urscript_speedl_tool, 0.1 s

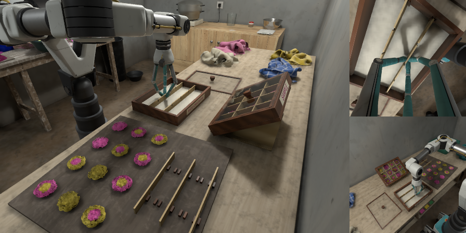R -50 434 819, -1 100 -1, -85 -1 53, 3, tips 0 -9 199, 5 5 200, -5 5 200. Base. Camera 472, -1 56 83, 100 1 0

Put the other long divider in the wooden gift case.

speedl(in_tool([0.000, 0.000, 0.000, 0.00, 0.00, 0.00]), a=5)
rq_move(247)
set_thumb([0.000, -0.011, -0.004])
set_index([0.011, 0.009, -0.004])
set_middle([-0.011, 0.009, -0.004])
set_base([0.000, 0.000, 0.00])
